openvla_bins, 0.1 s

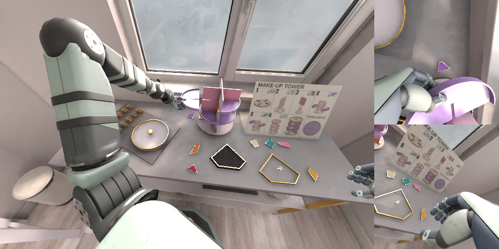R 431 155 317, 0 63 77, 56 -64 52, 29, tips 13 19 104, 18 60 105, 3 61 105, -10 62 103. L -13 -135 684, 79 -31 53, 17 -72 -68, 0, tips 15 -39 103, 18 -51 103, 4 -51 106, -10 -53 102. Base. Head 34 50. Camera 621, 0 -64 -77

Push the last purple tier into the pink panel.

128 128 128 128 128 128 93 128 128 128 128 128 128 128 128 128 128 128 128 128 128 128 133 132 129 0 128 128 128 128 128 128 128 128 128 128 128 128 128 128 128 128 128
